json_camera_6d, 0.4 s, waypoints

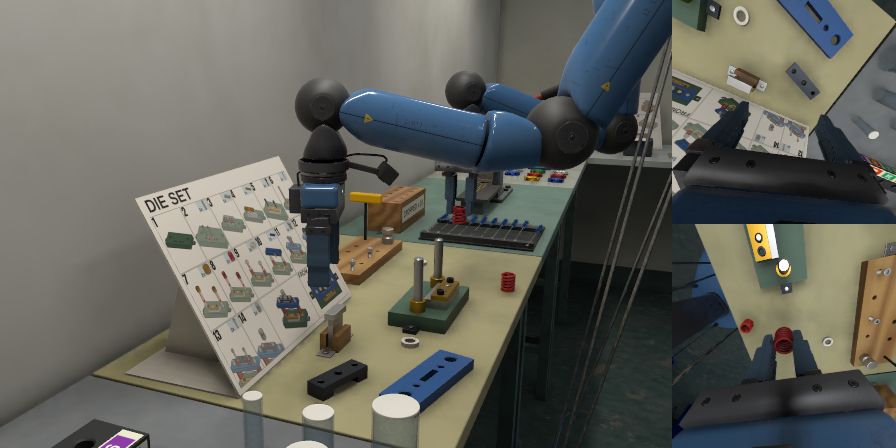R 242 -32 1297, 0 97 25, -92 -10 39, 26. L -17 59 939, 0 97 24, -12 24 -96, 94. Base. Camera 450, 0 -97 -25
{"right": {"position": [0.242, -0.032, 1.297], "rotation": [-0.400, 0.231, -0.887, -0.917, -0.099, 0.387], "gripper": 0.026}, "left": {"position": [-0.017, 0.059, 0.939], "rotation": [0.993, 0.027, -0.117, -0.120, 0.243, -0.963], "gripper": 0.094}, "base": [0.000, 0.000, 0.000]}

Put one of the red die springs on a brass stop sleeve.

{"right": {"position": [0.196, -0.025, 1.229], "rotation": [-0.400, 0.226, -0.888, -0.916, -0.095, 0.389], "gripper": 0.001}, "left": {"position": [-0.017, 0.060, 0.939], "rotation": [0.993, 0.028, -0.117, -0.120, 0.244, -0.962], "gripper": 0.094}, "base": [0.000, 0.000, 0.000]}
